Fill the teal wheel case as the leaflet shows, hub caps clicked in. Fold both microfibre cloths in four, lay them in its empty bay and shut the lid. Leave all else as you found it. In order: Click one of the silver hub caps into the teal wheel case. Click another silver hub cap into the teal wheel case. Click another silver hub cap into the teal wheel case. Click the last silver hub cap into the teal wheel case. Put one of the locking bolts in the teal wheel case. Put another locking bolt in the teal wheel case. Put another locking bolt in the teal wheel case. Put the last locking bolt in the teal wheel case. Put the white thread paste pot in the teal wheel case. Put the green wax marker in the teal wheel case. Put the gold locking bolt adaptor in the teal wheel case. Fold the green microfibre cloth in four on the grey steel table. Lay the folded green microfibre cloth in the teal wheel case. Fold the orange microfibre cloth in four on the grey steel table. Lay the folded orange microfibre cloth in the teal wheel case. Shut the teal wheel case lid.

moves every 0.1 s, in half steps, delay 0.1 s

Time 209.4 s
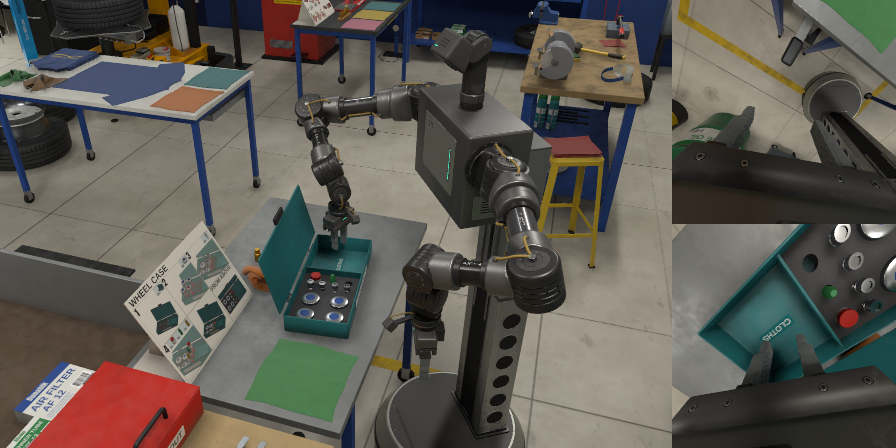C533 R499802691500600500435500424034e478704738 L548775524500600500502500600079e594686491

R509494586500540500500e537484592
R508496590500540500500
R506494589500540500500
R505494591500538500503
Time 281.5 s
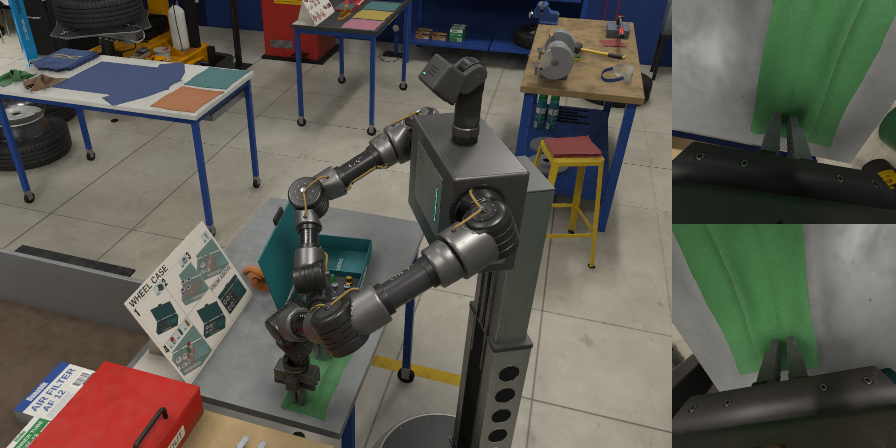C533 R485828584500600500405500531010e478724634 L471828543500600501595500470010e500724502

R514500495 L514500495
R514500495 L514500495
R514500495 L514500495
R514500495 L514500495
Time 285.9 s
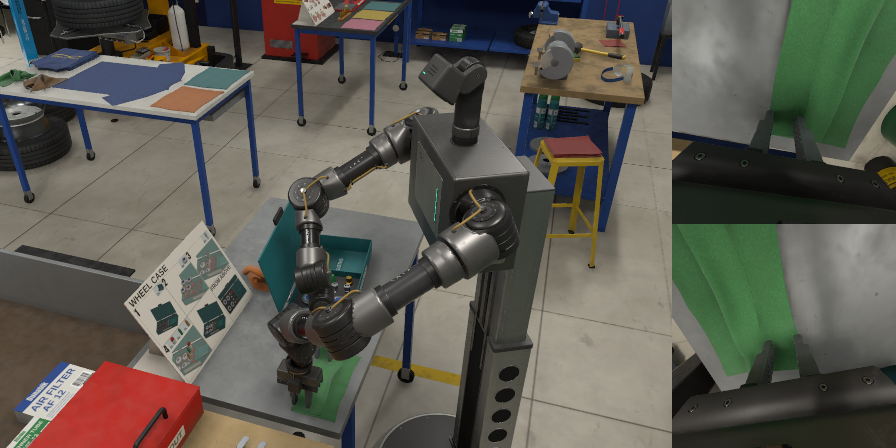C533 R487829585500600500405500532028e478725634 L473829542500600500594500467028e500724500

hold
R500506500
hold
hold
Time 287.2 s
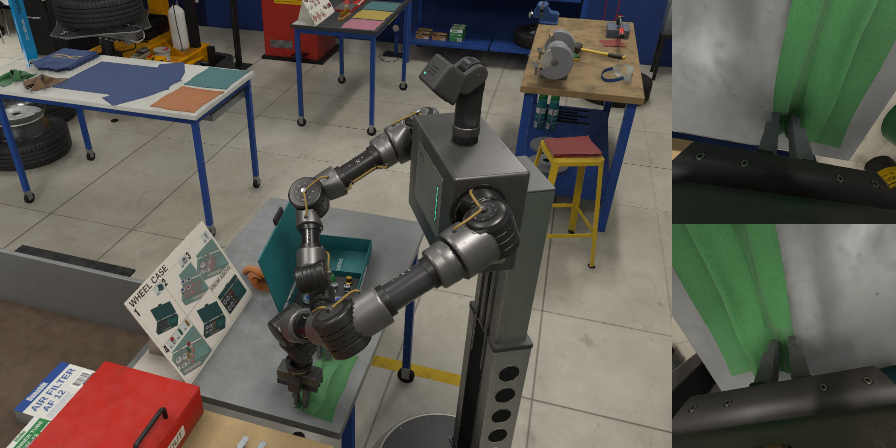C533 R487829585500600499405500532014e478725635 L473829542500600500594500467014e500724501

R498504501502500501496 L501506498500500500496
R498506499
R498506499500500500497 L499506498500500500497
hold
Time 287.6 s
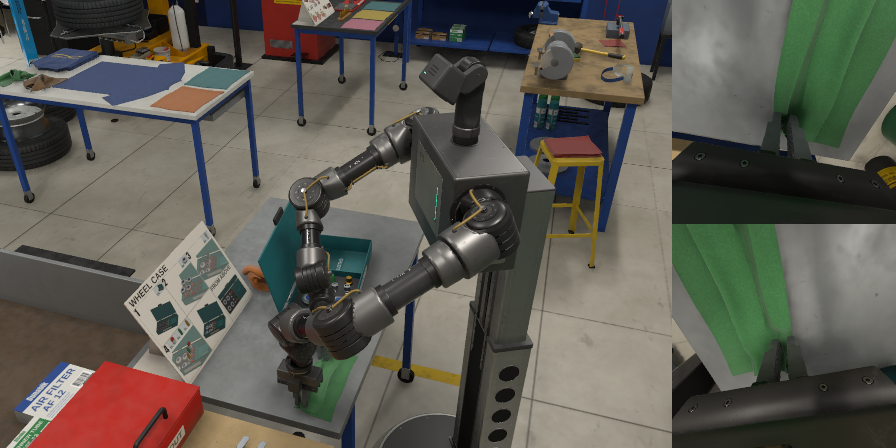C533 R487829584500600500405500532006e478725634 L473829542500600500594500467006e500724501

hold
hold
R499504502502500501495 L499506498500500500495
hold
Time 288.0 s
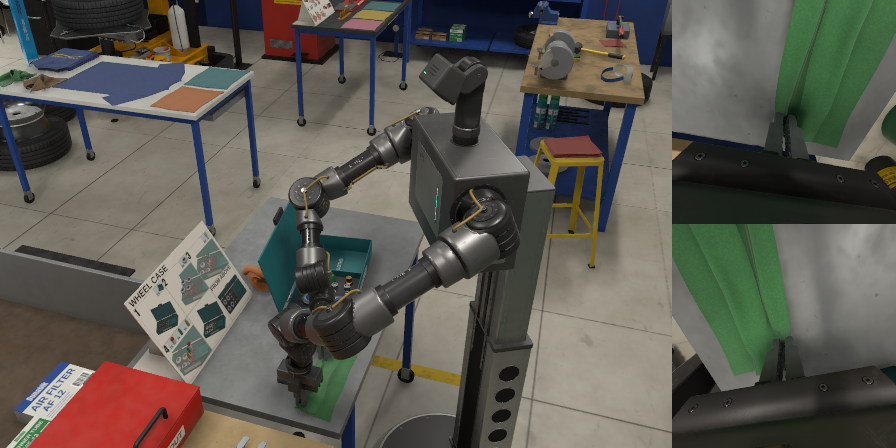C533 R487829584500600499405500532006e478725635 L473829542500600500594500467006e500724501

R500506500
R500506500501500498500
L499504496
R499506502
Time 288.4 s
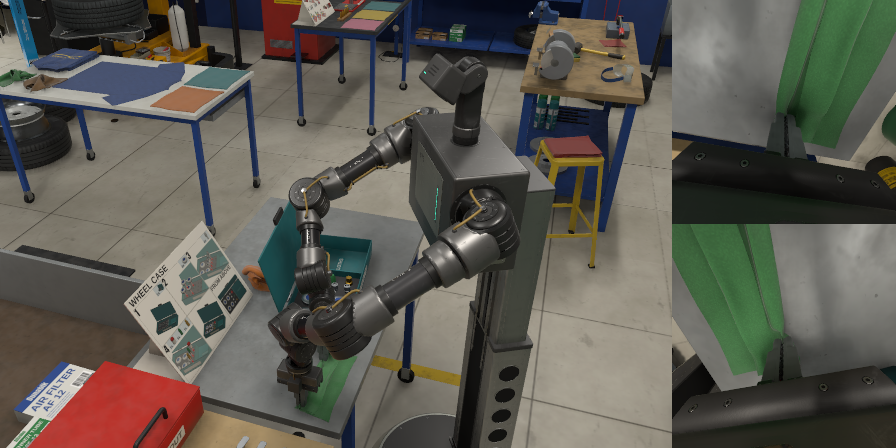C533 R487829584500600499405500532002e478725634 L473829542500600500594500467002e500724500

L499506498
R499504502
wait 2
R502494501 L501496496
R504482501 L503482495500498500500
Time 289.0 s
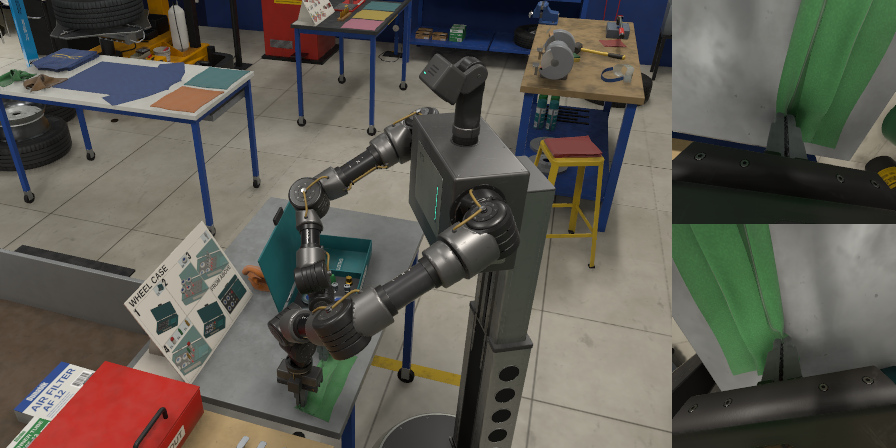C533 R487829584500600499405500532002e478725634 L473829542500600500594500467002e500724500

R509466498502500501500 L508466494
R513456497 L512456493
R520454495 L519454493501500498500
R522456494 L523456492
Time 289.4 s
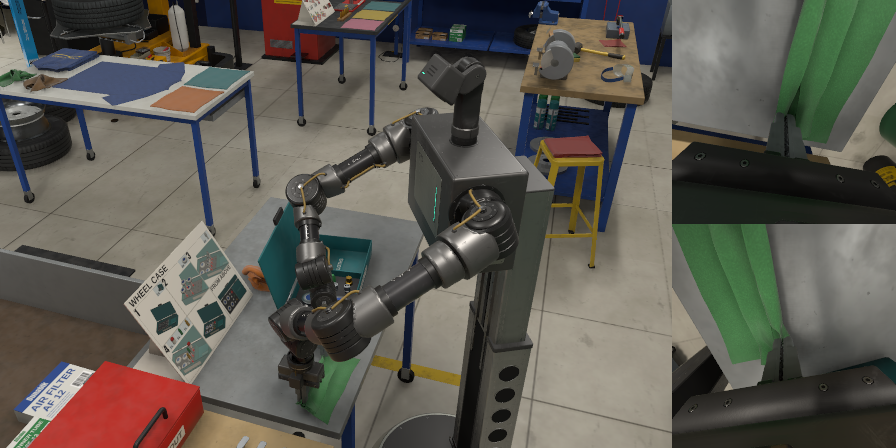C533 R488823584500600500405500532002e476721634 L474823541499600500595501468002e501721496

R525458492 L523458492
R523458492 L523458492
R520456493 L523456492
R520456493 L521456491
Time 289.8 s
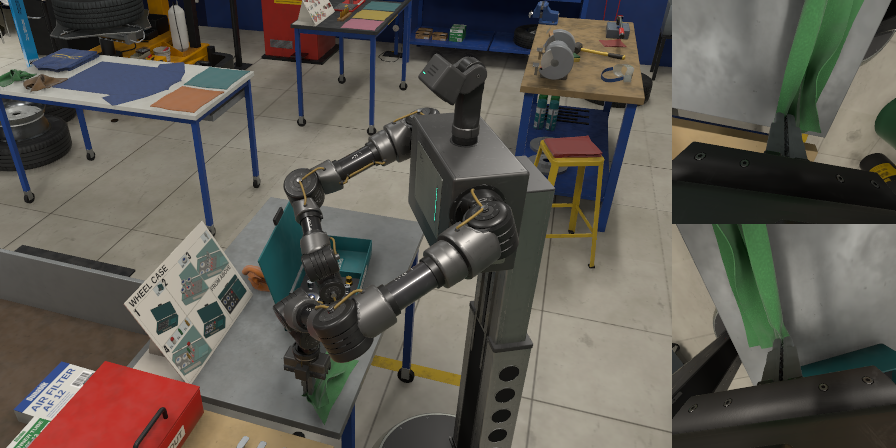C533 R493813582500600500405500532002e475716633 L479814540500600500595500468002e501716491

R516456494 L516456494
R511460497e493462488 L509458496
R506468500e493458488 L504466499e493470494
R504476501e494466490 L502478499e492472500
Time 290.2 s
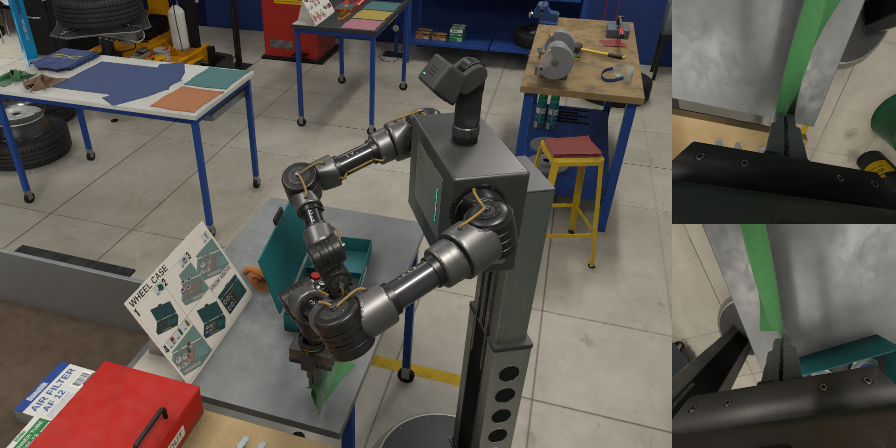C533 R496804581500600500405500532002e474710631 L482805538500600500595500468002e502711487

Re497482495 L500488500e493480502
R499496502 L500496500
hold
hold
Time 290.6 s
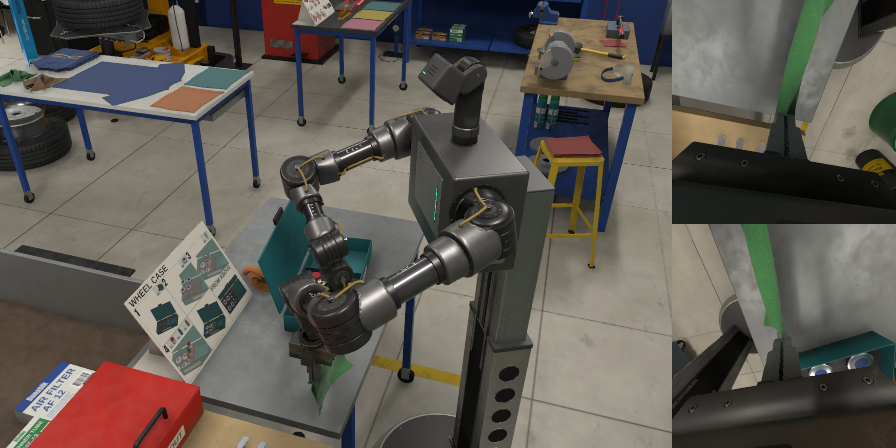C533 R497801581500600500405500532002e473706630 L482802538501600500595500468002e501707487

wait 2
R498508501500502500500 L498508501
R495518503 L495516503
R491528504 L491526504499500502500
R484532504 L484530506
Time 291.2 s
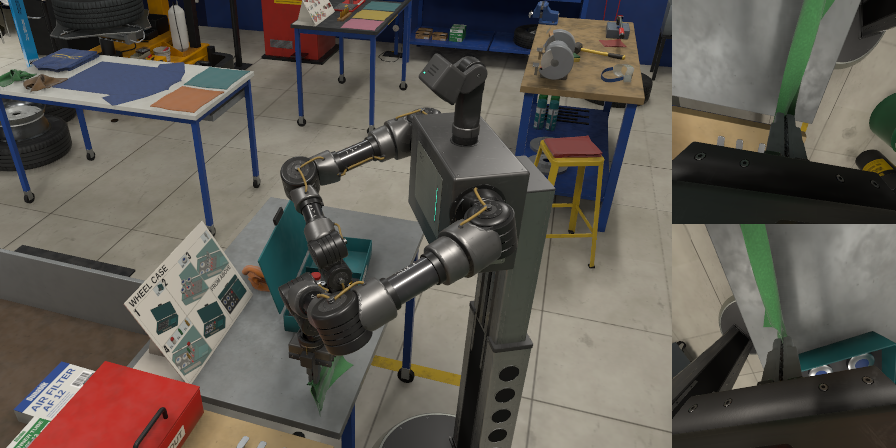C533 R496803581500600500406500533002e473707630 L482803539501600500595500468002e501708487

R480534507 L480532507
R475530508 L475528510
R473528509 L475528510
R472526511 L473528509
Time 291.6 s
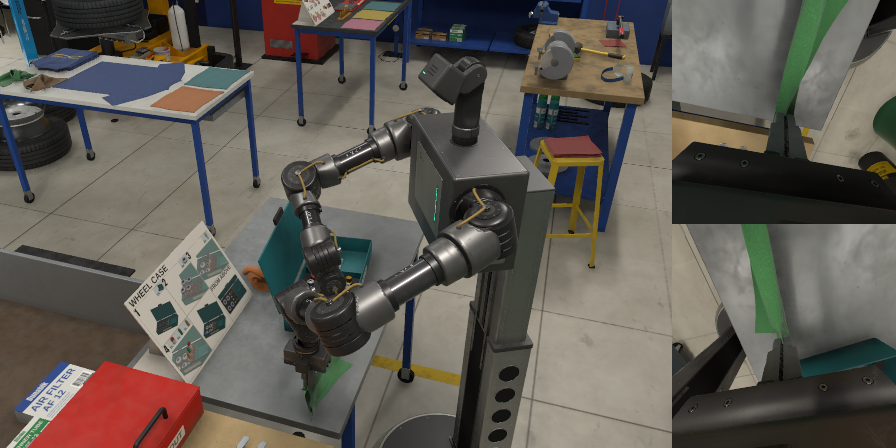C533 R492810582500600500406500533002e474711632 L478810540500600500595500468002e500712491

R472526511 L472526511
R470526511 L470524511
R470526511 L470526511
R470526511 L471526509
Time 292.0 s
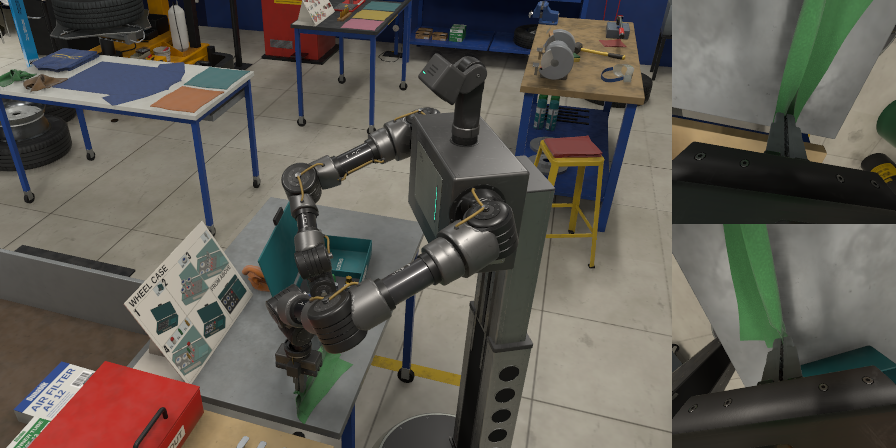C533 R487815584500600500406500533002e474713634 L473814542500600500595500468002e498715496

R473526509 L473526509
R473526509 L470526511
R472526511 L470526511
R470526511 L471524509
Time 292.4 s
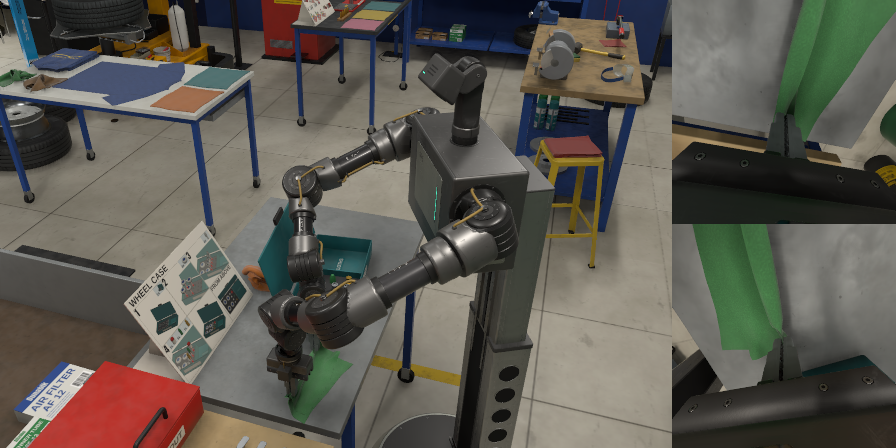C533 R480821587500600500406500533002e474716636 L466821544500600500595500468002e497719503

R472524511 L473524509
R477522510 L475522510
R481516507 L481516507
R486512505 L487512503
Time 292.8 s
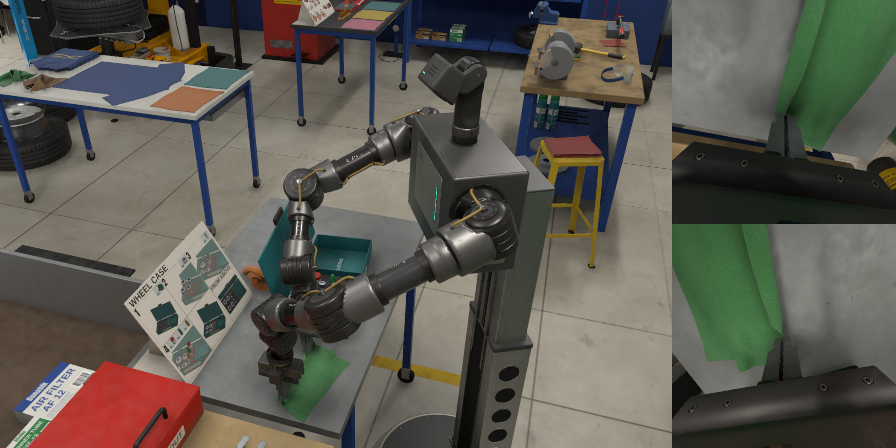C533 R474826589500600500406500533002e475719637 L460826546500600500595500468002e496722511

L493506502
hold
R500500500
hold
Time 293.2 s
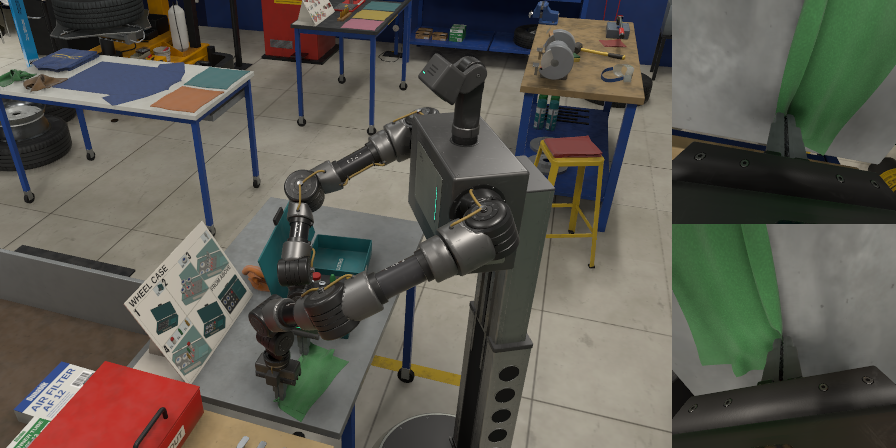C533 R472828589500600500406500533002e475720637 L458828547500600500595500468002e496723513

hold
R498500501500500500510 L498498499498500499510
R498498501500500500518 L496498501498500499518
R495498503 L493498502
R493496502500500500515 L495498503500500500523
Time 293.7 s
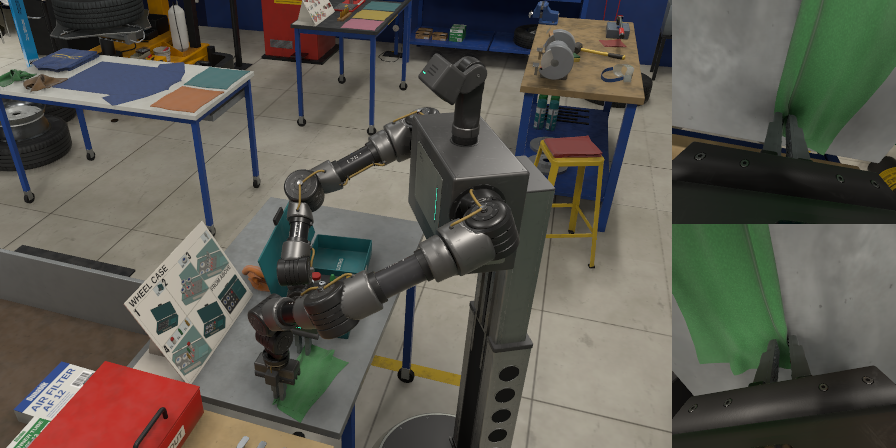C533 R472827589500600500406500533020e475720637 L458827547500600499595500468014e495723514

R491496502 L495496503
R493494502500500500504 L495494503500500500504
R498492501 L495490503
R500486500 L498486501
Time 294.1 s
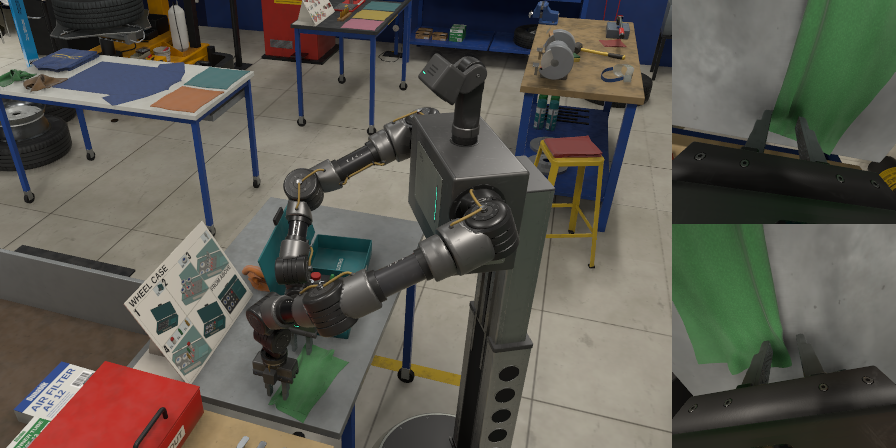C533 R471827590500600500406500533034e475719637 L457826547500600499595500468034e495722515

R500472500 L500472500
R500456500 L502458499
R502442499 L502442499
R504436499 L504436499e491454473
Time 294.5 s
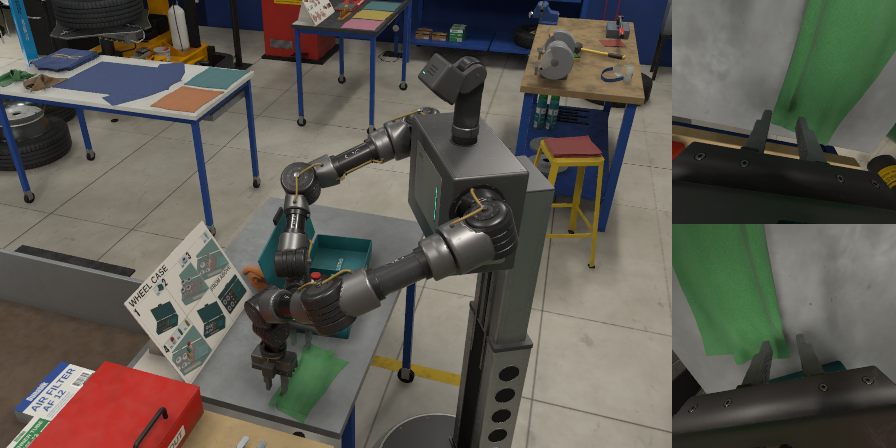C533 R470820590500600500406500533034e473715639 L456820547500600499595500468034e494719513

R504440499 L504438499
R504450499 L504450499
R504470499 L504472499
L502490501
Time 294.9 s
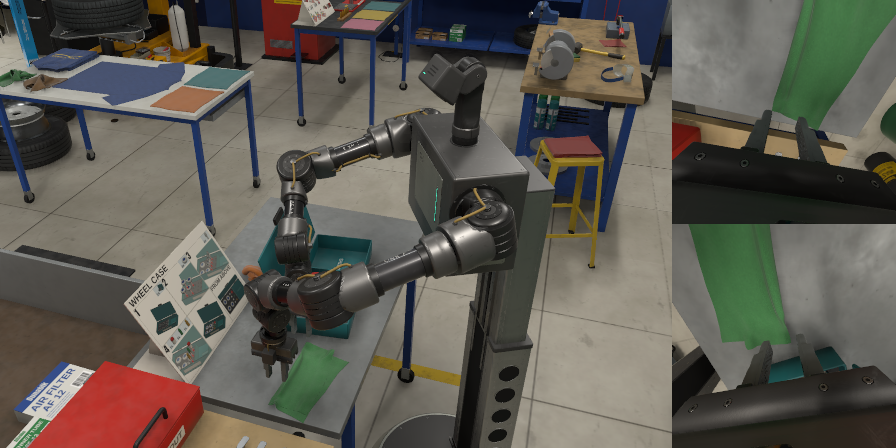C533 R471808590500600500406500533034e470707641 L457808547500600499595500468034e493710508

hold
hold
R512508501500502500500 L500500500
R526516505500506500497
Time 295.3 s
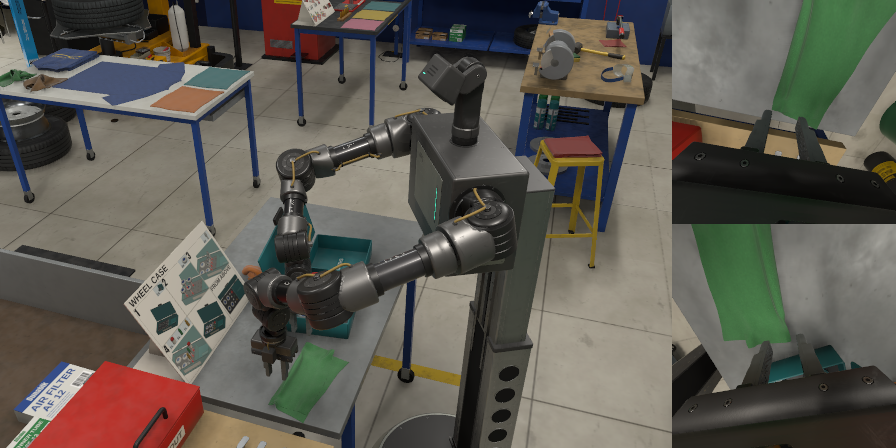C533 R472808590500600500406500533034e470706641 L457808547500600499595500468034e492710507

R542524507500510500500
R549528509500512500500
R555532511500514500500
R553534510500514500500
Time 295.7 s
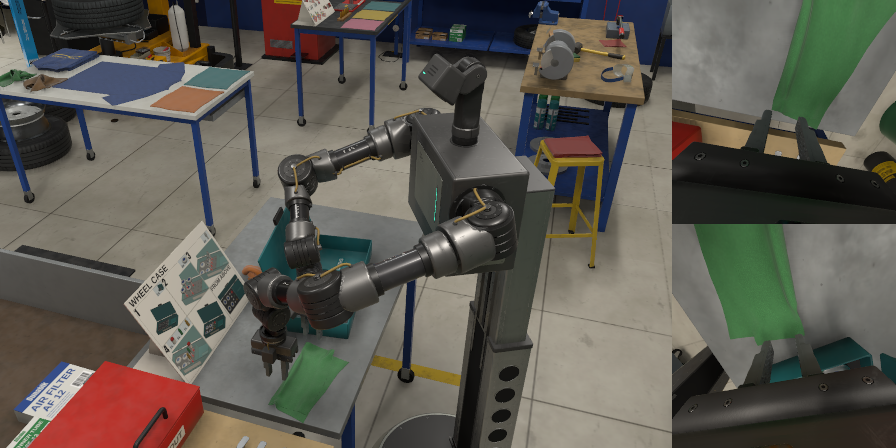C533 R480813591500600500408500540031e471711642 L457808547500600499595500468034e492710507

R547540509500512500500
R536546505500508500500
R520542503
R508530502
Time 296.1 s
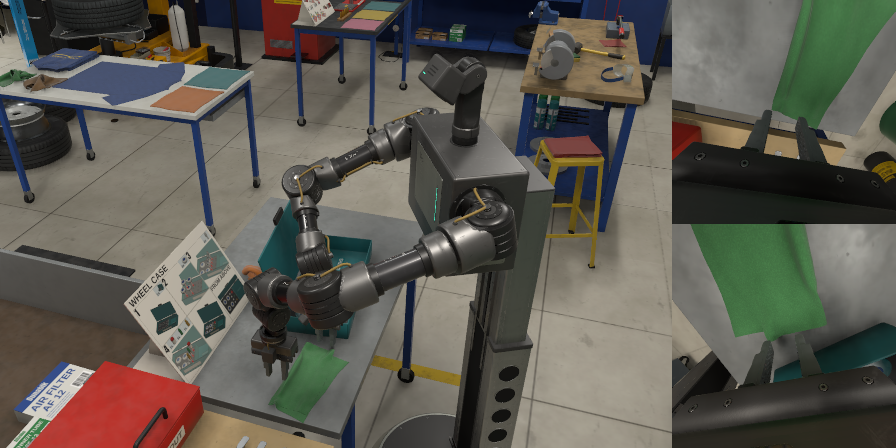C533 R489822593500600500412500547031e473719642 L457808547500600499595500468034e492710507

R500514500
hold
R500500500
R500500500
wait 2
R501504498500502500500
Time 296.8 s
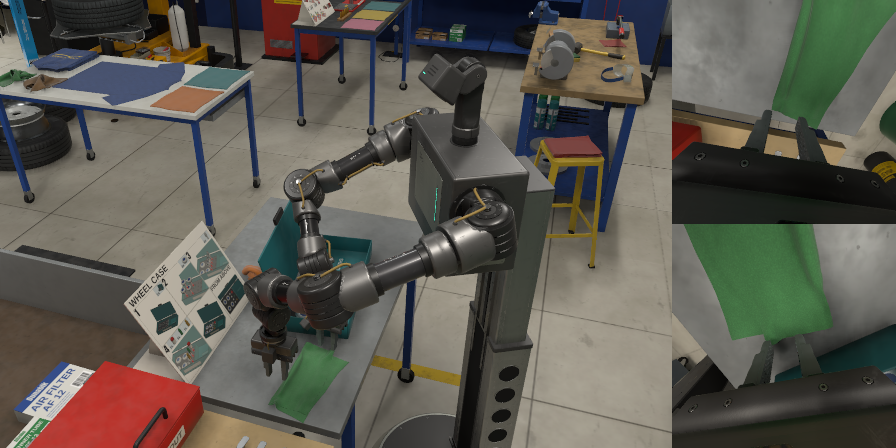C533 R489825593500600500412500547031e475722642 L457808547500600499595500468034e492710507

R499510498
R501512498
R500510500
hold
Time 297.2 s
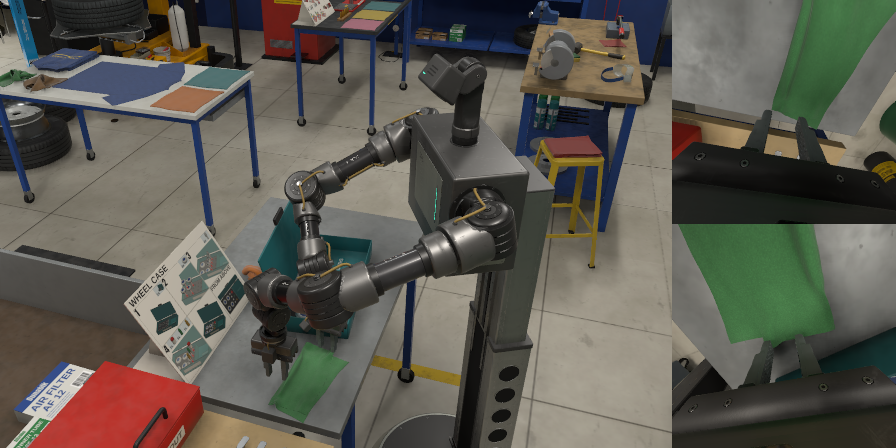C533 R489826592500600500412500547031e475723641 L457808547500600499595500468034e492710507

hold
hold
R500502500
R500504500
R500506500
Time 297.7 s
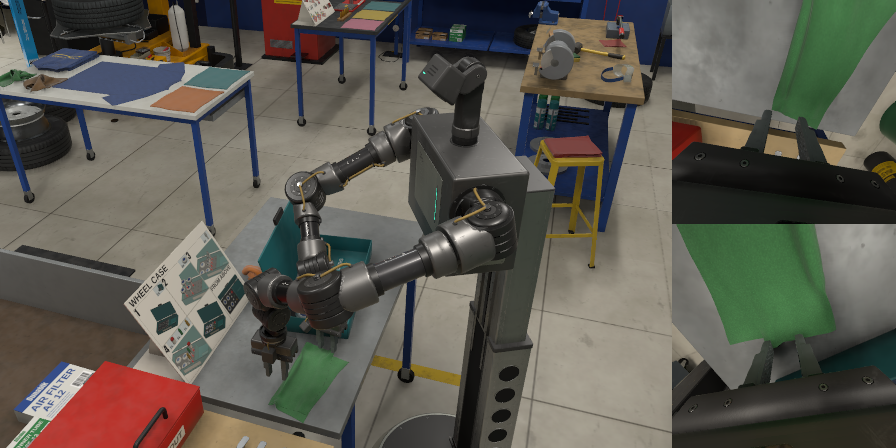C533 R489827592500600500412500547031e475723641 L457808547500600499595500468034e492710507

R500506500
R500508500
R502508501
R502506501499500502497
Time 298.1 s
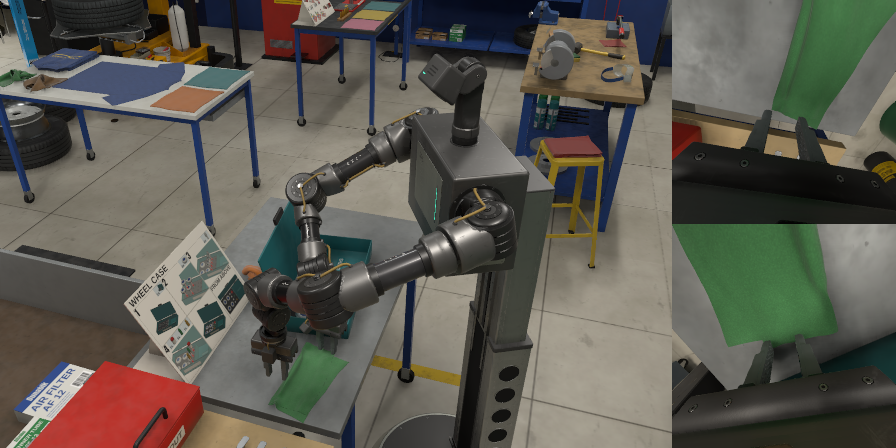C533 R489829592500600500412500547031e476724641 L457808547500600499595500468034e492710507

R500500500500500500509
hold
hold
hold
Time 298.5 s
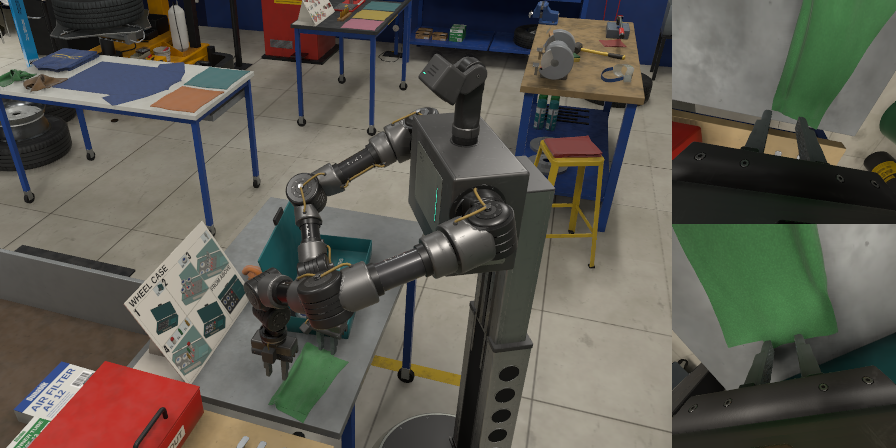C533 R489829592500600500412500548030e476725641 L457808547500600499595500468034e492710507

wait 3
R500502500
hold
R500504500
R500504500500500500495
hold
hold
R500504500500500500497
hold
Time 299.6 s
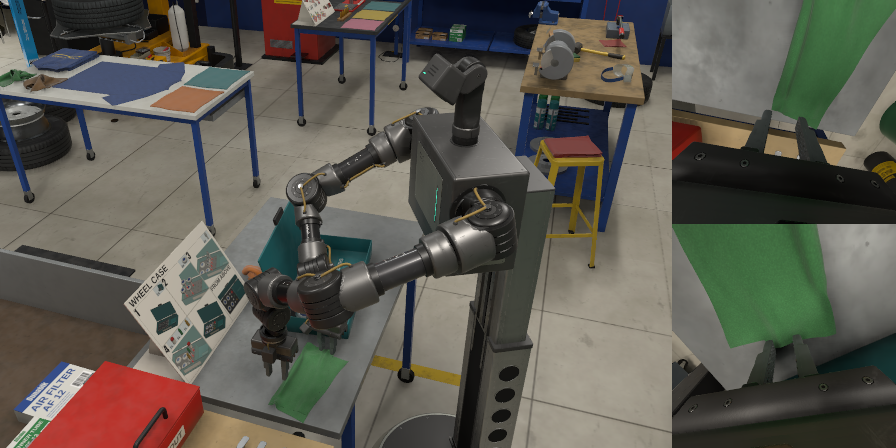C533 R489829592500600500412500548025e476725641 L457808547500600499595500468034e492710507

hold
R502506501500500500497
hold
R502504501501500498495
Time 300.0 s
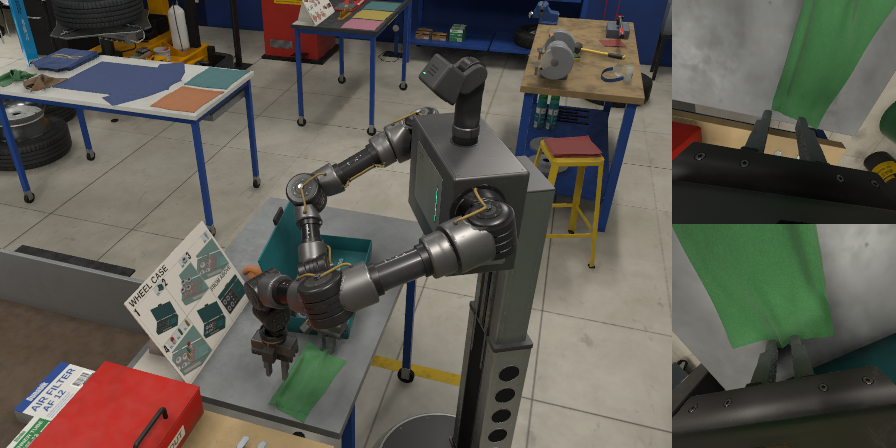C533 R489829592499600500412500548020e476725641 L457807547500600499595500468034e492710507

hold
R500504500500500500495
hold
R500504500500500500497
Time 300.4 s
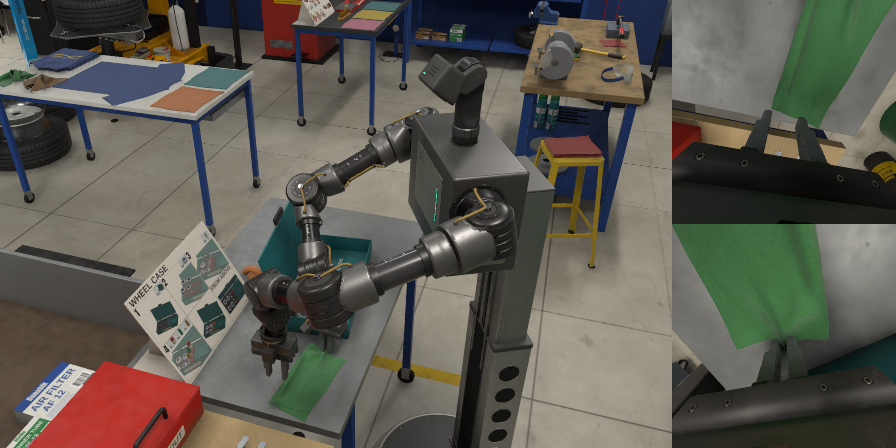C533 R489829592500600500412500548010e476725641 L457808547500600499595500468034e492710507

hold
R500506500501500498495
hold
R499504502
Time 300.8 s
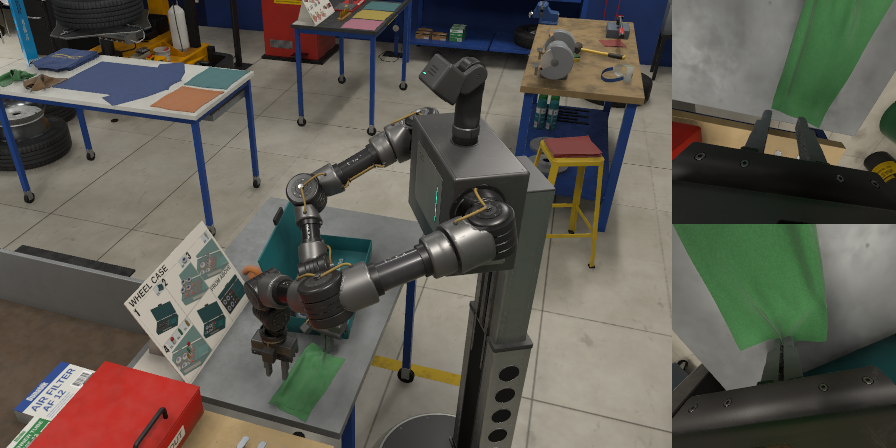C533 R489829592500600500412500548002e476725641 L457807547500600499595500468034e492710507

hold
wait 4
R500500500
R502494499
R503484497
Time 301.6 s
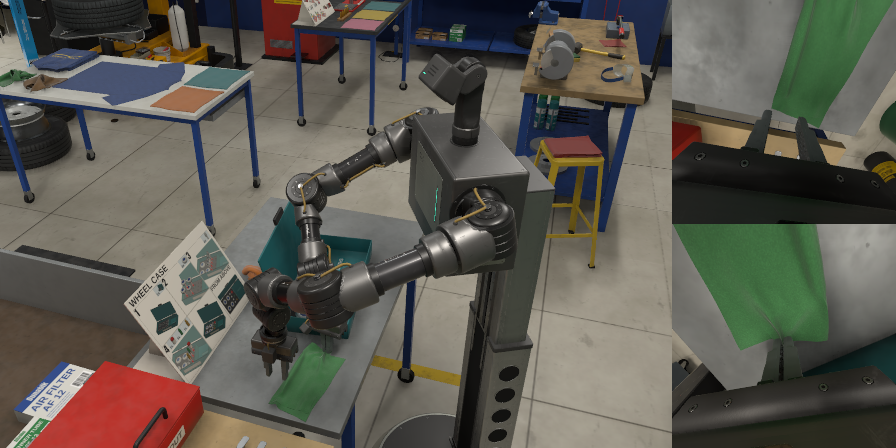C533 R489828592500600500412500548002e476725641 L457808547500600499595500468034e492710507

R505478495
R505476495
R507476496
R503480497
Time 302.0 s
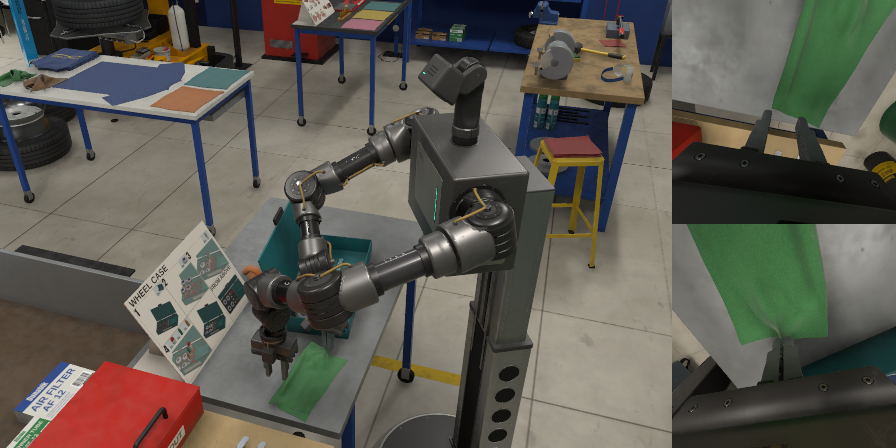C533 R490824591500600500412500548002e475722641 L457808547500600499595500468034e492710507

R503488497
hold
R500498500
hold
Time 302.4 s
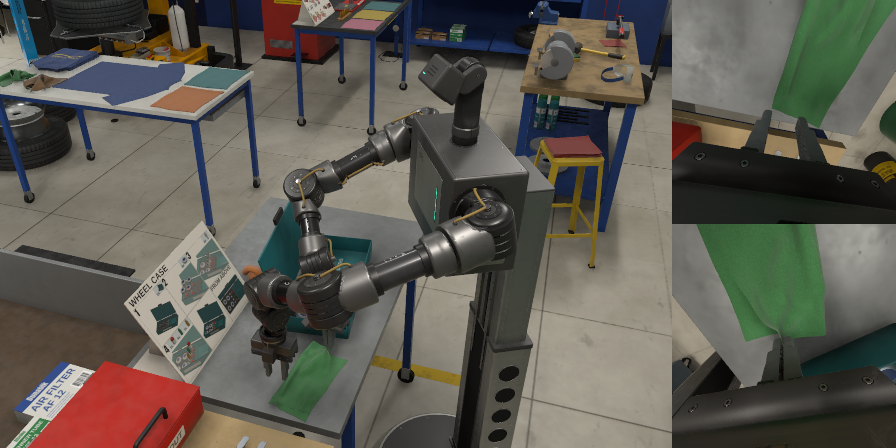C533 R491822590500600500412500548002e475721640 L457808547500600499595500468034e492710507

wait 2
R502498499
R507494496
R511488490
R512488487
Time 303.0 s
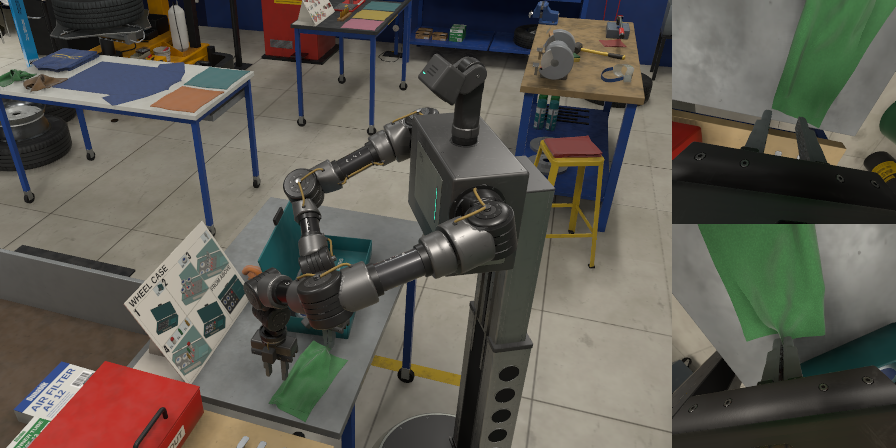C533 R491821590500600500412500548002e475720640 L457808547500600499595500468034e492710507

R514492485
R517498484
R519504484
R516506486
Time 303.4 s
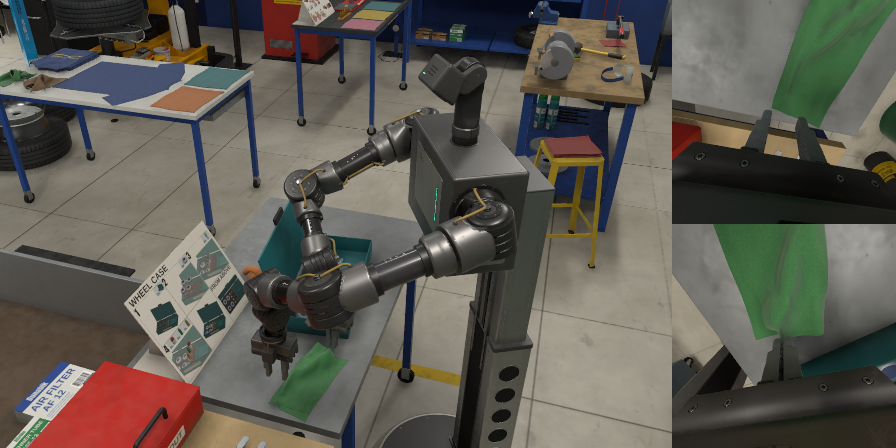C533 R493820588500600500412500548002e475720637 L457808547500600499595500468034e492710507

R513506491
R508504494
hold
hold
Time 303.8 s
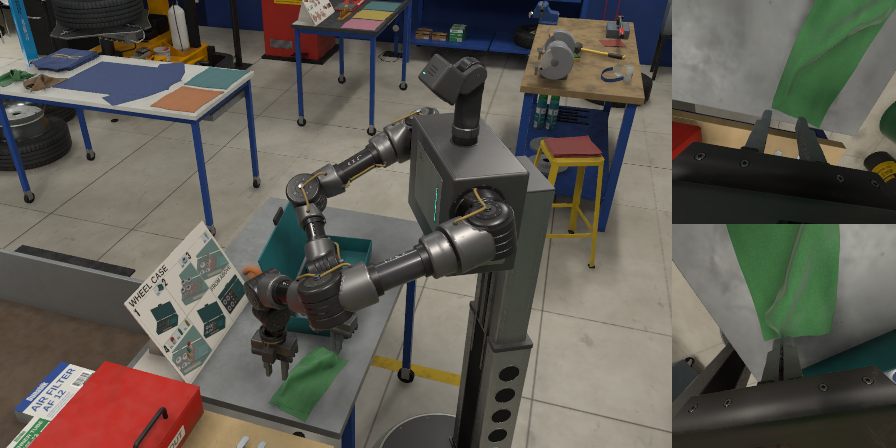C533 R497821585500600500412500548002e477722634 L457808547500600499595500468034e492710507

R500500500
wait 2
R502506501
R502514501
R504522501
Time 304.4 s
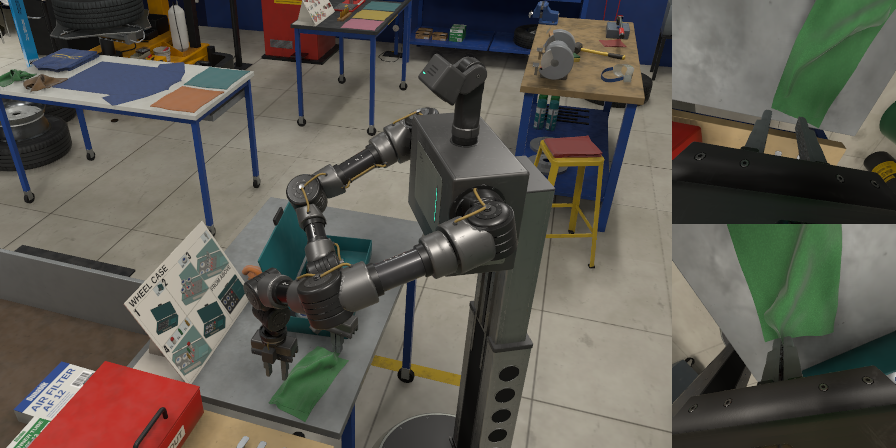C533 R497821585500600500412500548002e477722634 L457808547500600499595500468034e492710507

R504526501
R502522501
R500516500
R502508501
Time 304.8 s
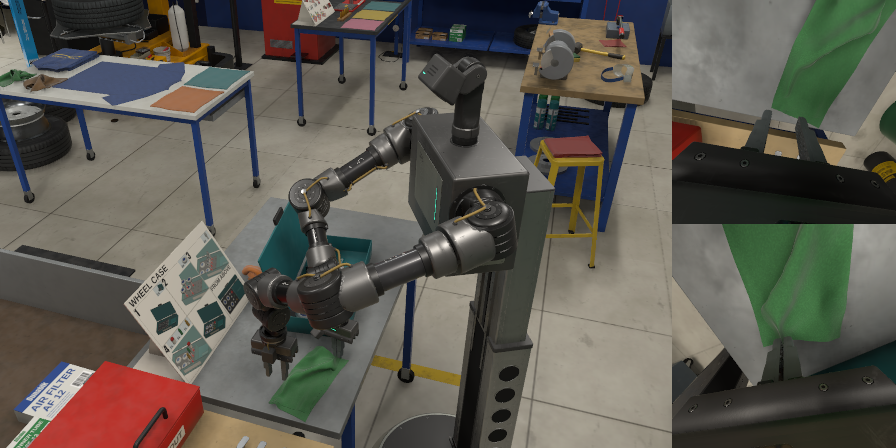C533 R497826585500600500412500548002e478725634 L457808547500600499595500468034e492710507

hold
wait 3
R499502502
R499506502
R499508502
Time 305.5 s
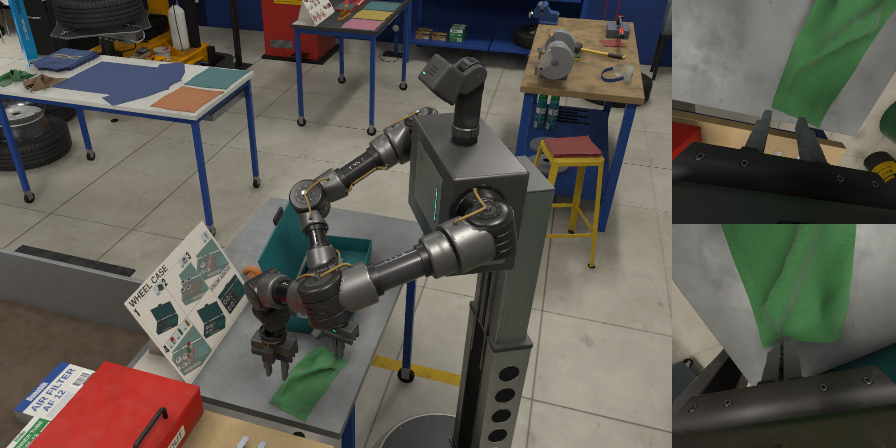C533 R497827585500600500412500548002e479726634 L457808547500600499595500468034e492710507

R500506500
R500504500
R500506500
R500506500
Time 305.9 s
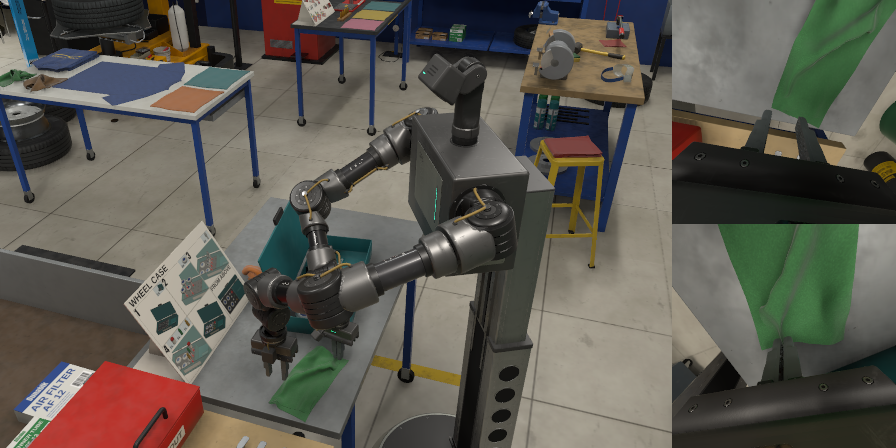C533 R497829585500600500412500548002e479727634 L457808547500600499595500468034e492710507

R500500500
hold
hold
hold
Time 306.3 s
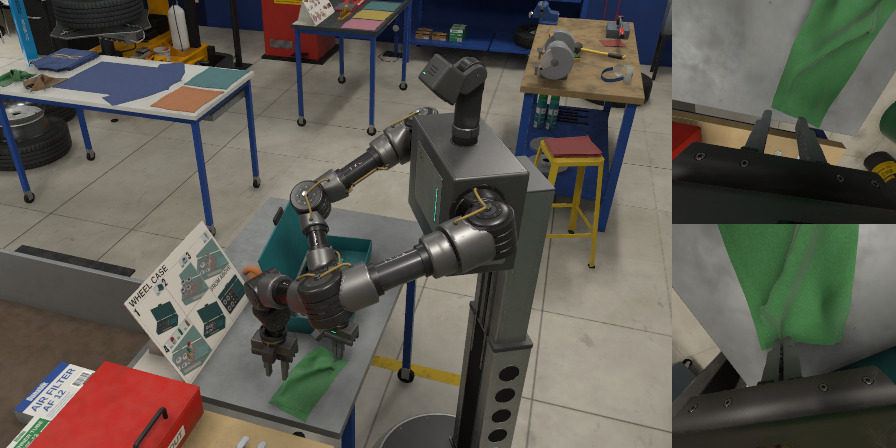C533 R497829585500600500412500548002e479727634 L457808547500600499595500468034e492710507

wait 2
R502500499500500500510
R505502497500500500512
R507502496
R509500496500500500516
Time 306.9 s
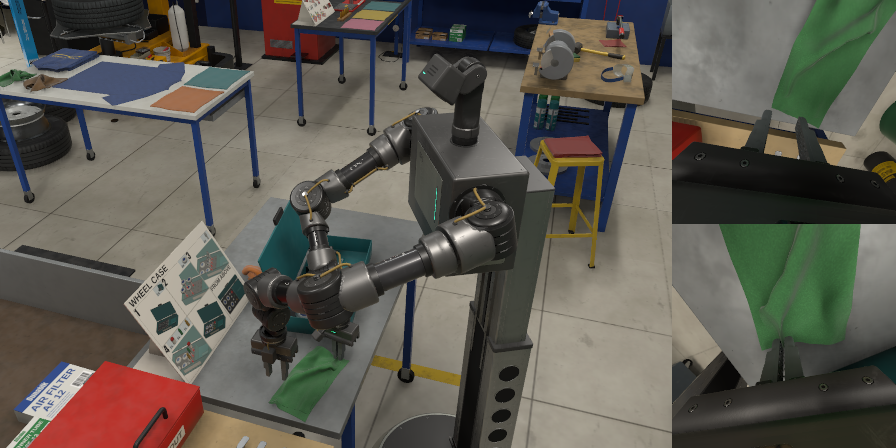C533 R498829585500600500412500548011e479727634 L457808547500600499595500468034e492710507

R509500496
R507502498500500500506
R507502498
R507500498500500500504
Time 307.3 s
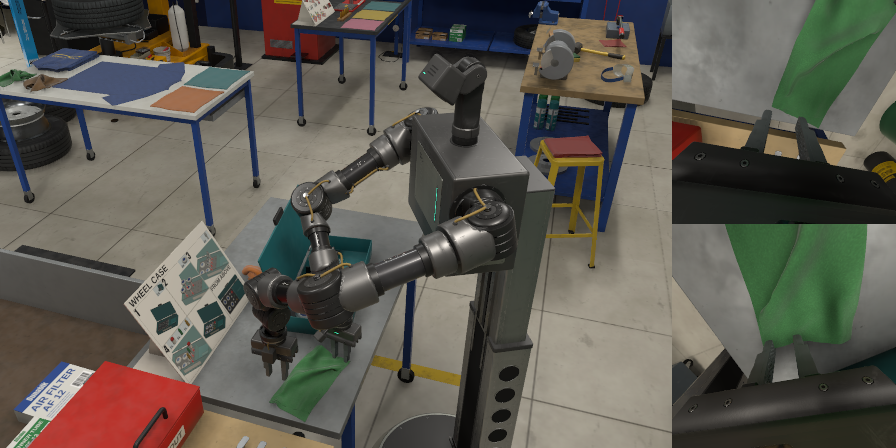C533 R499829584500600500412500548026e480727633 L457808547500600499595500468034e492710507

R507500496
R505502497
hold
R502500501
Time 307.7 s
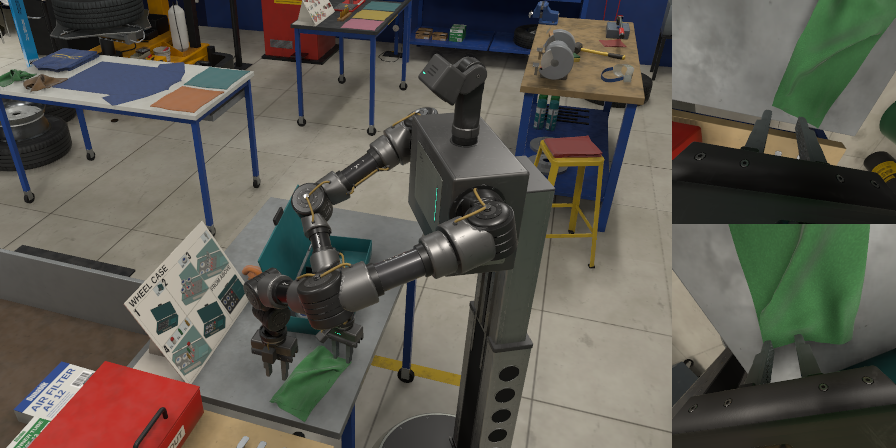C533 R500829583500600500412500548030e480728632 L457808547500600499595500468034e492710507

R500494500
R500484500
R500468500
R498452499
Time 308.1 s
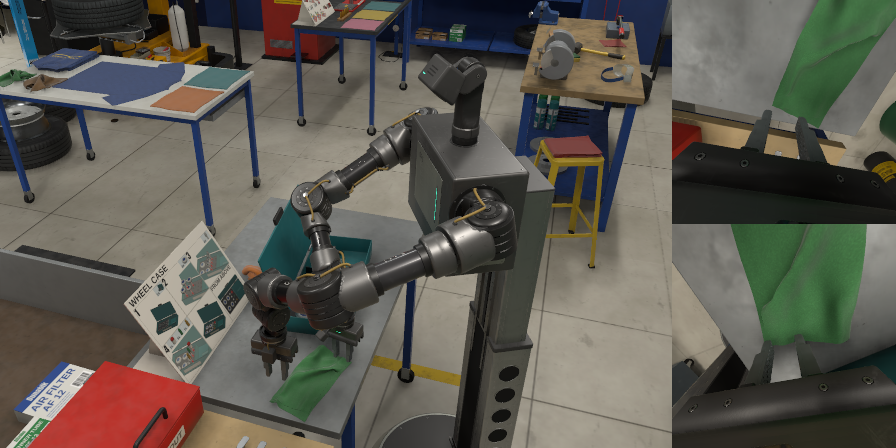C533 R500826584500600500412500548030e480727632 L457808547500600499595500468034e492710507

R492438492
R486434484
R480438476
R477450477
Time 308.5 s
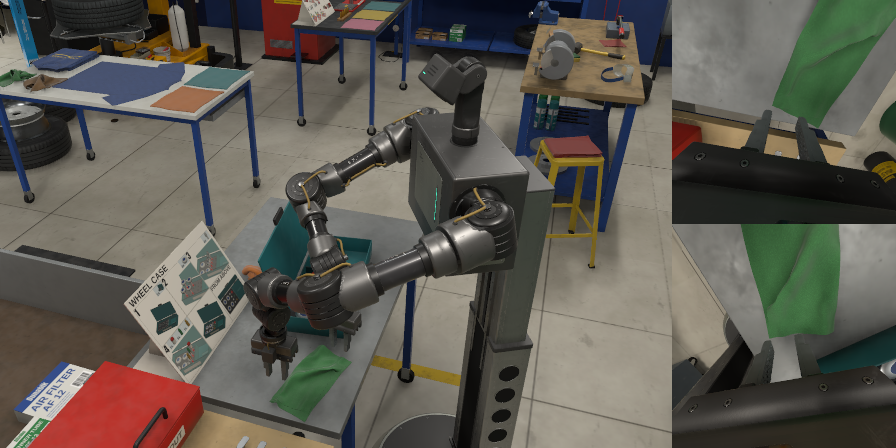C533 R498814581500600500412500548030e477719632 L457808547500600499595500468034e492710507

R483470485
hold
hold
hold
